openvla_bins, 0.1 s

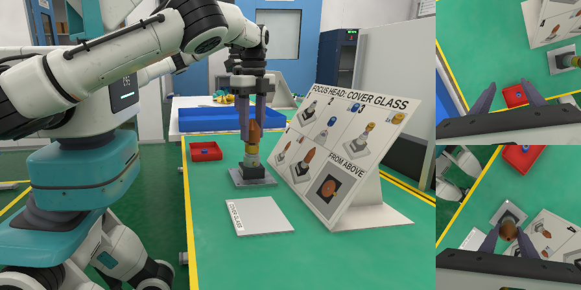R 97 -30 785, 1 96 29, 79 -19 59, 46. L 76 -144 1021, 1 96 29, 1 29 -96, 70. Base. Camera 1139, -1 -96 -29

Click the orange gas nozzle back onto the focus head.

128 133 129 128 128 128 63 128 128 128 128 128 128 140 128 128 128
